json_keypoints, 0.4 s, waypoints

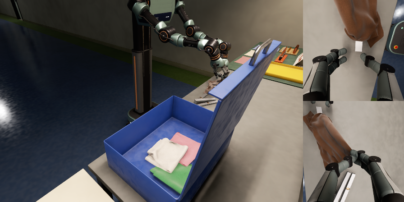R 730 -90 960, 32 37 -87, 94 -1 34, 0, tips 0 0 145, 12 0 146, -12 7 145. L 647 122 859, 13 -17 -98, -99 -8 -12, 33, tips 0 25 145, 12 -24 147, -12 -24 146. Base. Camera 1109 -1222 1458, -56 63 -54, 74 67 0
{"right": {"points": [691.8, -134.6, 1064.2, 721.0, -89.9, 956.3, 739.7, -90.1, 963.2], "thumb": [0.0, 0.2, 144.6], "index": [11.5, -0.1, 145.9], "middle": [-11.5, 6.7, 145.0]}, "left": {"points": [631.1, 141.8, 975.9, 620.9, 119.7, 855.5, 672.9, 123.8, 861.8], "thumb": [0.0, 25.4, 145.4], "index": [11.5, -24.3, 146.8], "middle": [-11.5, -24.1, 146.4]}, "base": [0.0, 0.0, 0.000]}

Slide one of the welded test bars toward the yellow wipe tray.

{"right": {"points": [691.5, -134.4, 1064.2, 720.7, -89.7, 956.3, 739.5, -89.9, 963.2], "thumb": [0.0, 23.8, 128.2], "index": [11.5, -18.9, 134.9], "middle": [-11.5, -11.7, 135.8]}, "left": {"points": [632.3, 118.3, 971.3, 614.0, 99.6, 851.3, 666.3, 105.1, 854.0], "thumb": [0.0, 25.0, 146.1], "index": [11.5, -23.9, 147.0], "middle": [-11.5, -23.5, 146.2]}, "base": [0.1, 0.0, 0.000]}
